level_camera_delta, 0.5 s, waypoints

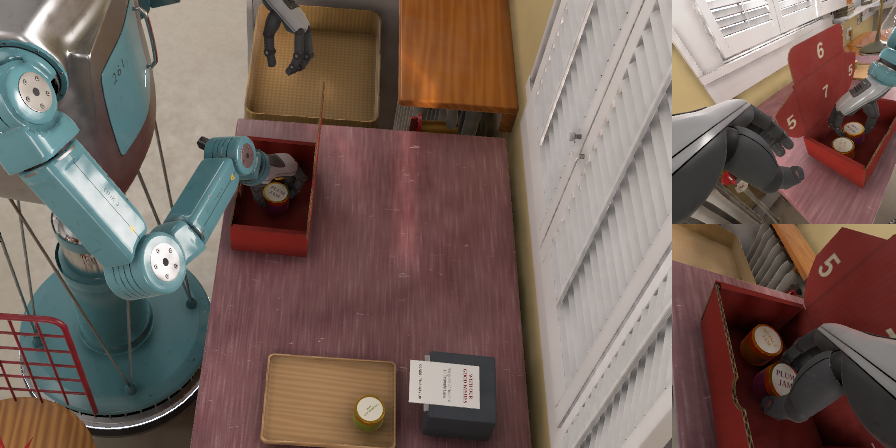R -28 1417 1090, -1 100 0, 81 1 58, 40, tips 15 19 124, 21 74 125, 4 74 125. L -25 1274 1294, -14 90 -41, -87 9 49, 26, tips 15 -27 124, 21 -67 126, 4 -67 126. Base. Camera 2224, 5 81 59, 100 -6 0

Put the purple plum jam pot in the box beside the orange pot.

R500507499500500500506t500496500i500503500m500504500 L500500500500500500501t500500500i500500500m500500500
